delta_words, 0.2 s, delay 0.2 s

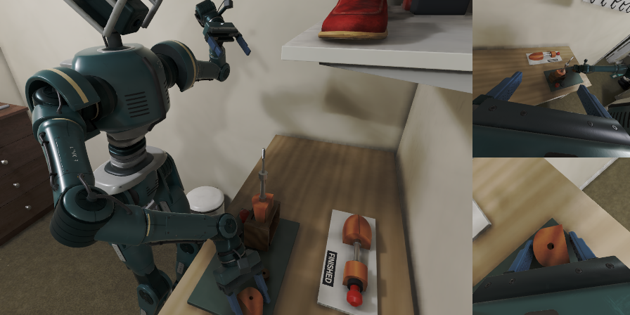R 25 654 394, 35 82 -46, -79 0 -61, 68. L -13 177 994, 47 56 -68, -78 -10 -62, 110. Base. Camera 686, -1 51 86, 100 3 0

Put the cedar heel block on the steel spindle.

R right 0 close 38
